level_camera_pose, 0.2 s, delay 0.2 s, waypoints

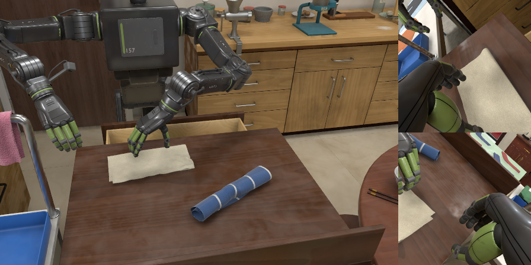R -346 572 836, 18 98 3, 59 -8 -80, 36, tips 15 21 124, 21 72 125, 4 72 126, -13 73 122, -27 75 109. L -139 632 894, 0 100 -6, 95 1 31, 84, tips 15 3 124, 21 -96 125, 4 -96 126, -13 -97 122, -28 -97 106. Base. Camera 1496, 1 54 84, 100 -1 0
R413643459518598503559492420036t500500500i500500500m500500500r500500500l500500500 L465658473500600494595501531084t500500500i500500500m500500500r500500500l500500500 B500500500

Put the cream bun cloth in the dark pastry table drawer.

R413643460518598504559492420036 L464659474500600494596501527083
